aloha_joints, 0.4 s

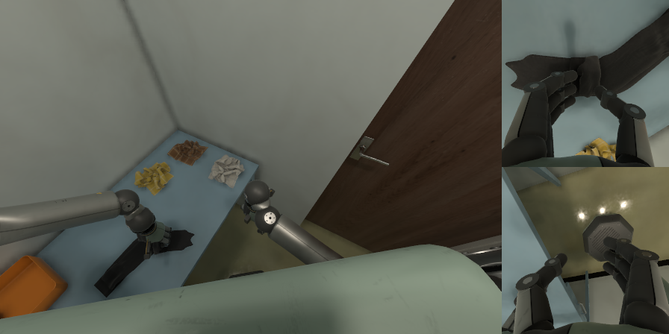R joints 1 12 -44 112 32 -107 151, 370 -66 944, 0 0 -100, -73 -68 0, 57, tips 0 -38 145, 23 36 147, 0 36 147, -23 36 147. L joints 65 53 -113 101 -56 -29 45, 378 343 861, 0 16 -99, 2 99 16, 27, tips 0 23 144, 23 -21 147, 0 -22 146, -23 -23 146. Torso joints 941. Base. Head -9 54. Camera 126 -9 1657, 57 -9 -81, -15 -99 0
[1.132, 0.919, -1.976, 1.761, -0.983, -0.506, 0.789, 0.21, 0.000, 0.023, 0.144, 0.023, -0.021, 0.147, 0.000, -0.022, 0.146, -0.023, -0.023, 0.146, 0.022, 0.206, -0.769, 1.962, 0.553, -1.873, 2.633, 0.45, 0.000, -0.038, 0.145, 0.023, 0.036, 0.147, 0.000, 0.036, 0.147, -0.023, 0.036, 0.147, 0.941, 0.000, 0.000, 0.000, -0.152, 0.948]

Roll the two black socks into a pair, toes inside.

[1.083, 1.089, -1.957, 1.683, -0.724, -0.236, 0.481, 0.15, 0.000, 0.019, 0.144, 0.023, -0.018, 0.146, 0.000, -0.019, 0.146, -0.023, -0.019, 0.146, 0.022, 0.205, -0.767, 1.961, 0.553, -1.873, 2.631, 0.45, 0.000, -0.038, 0.145, 0.023, 0.036, 0.147, 0.000, 0.036, 0.147, -0.023, 0.036, 0.147, 0.941, 0.000, 0.000, 0.000, -0.151, 0.948]
